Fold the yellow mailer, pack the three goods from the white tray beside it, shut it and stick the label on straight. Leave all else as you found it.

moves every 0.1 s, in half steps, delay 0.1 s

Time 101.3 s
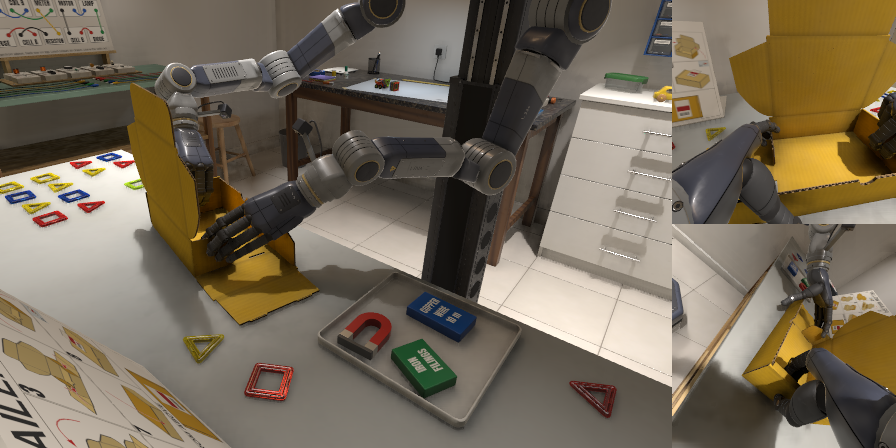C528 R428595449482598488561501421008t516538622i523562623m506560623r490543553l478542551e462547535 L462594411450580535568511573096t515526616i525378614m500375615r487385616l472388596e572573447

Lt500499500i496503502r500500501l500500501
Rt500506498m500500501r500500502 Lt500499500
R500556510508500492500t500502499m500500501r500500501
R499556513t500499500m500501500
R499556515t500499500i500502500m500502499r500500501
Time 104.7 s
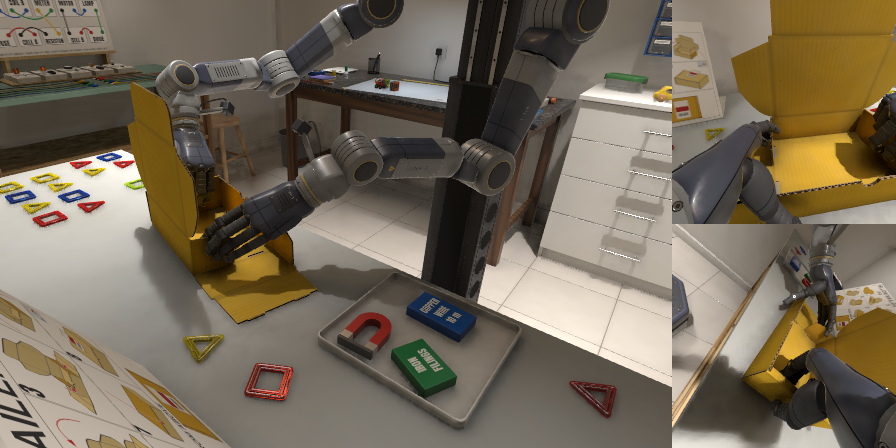C528 R429595449481598494559507420015t515530624i524559625m506560625r490540561l478539560e461545535 L461594411450580535568511573096t515525616i525379615m501377615r487385617l472388597e572573447

R499522504506502499500i500495500m500495500
R499524506508502500500i500499500m500495500
Rt500505499i499497499m500498499r500500505
Rt501517495i498492496m500494496r500500503l501501498
Rt503528489i497486494m499488493r500501501
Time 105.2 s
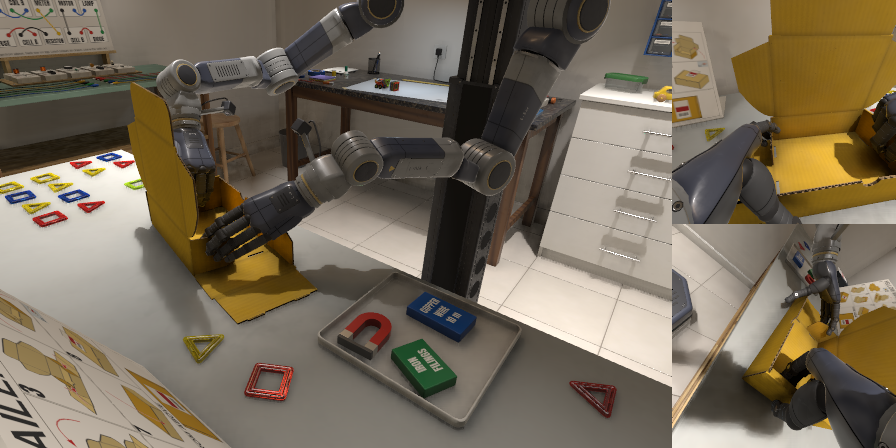C528 R429595449479598497559510420010t515531624i524556626m506555626r490540560l478539560e461545534 L461594411450580535568511573096t515525616i525379615m501377615r487385617l472388597e572573447

Rt504534484i496483492m499485491r500501500l501501497
Rr500501499
R498524509i496483492m500485492r500501499l501500498
R496528509r500500499l500500498
R496532511t505533484r500500499l500500498
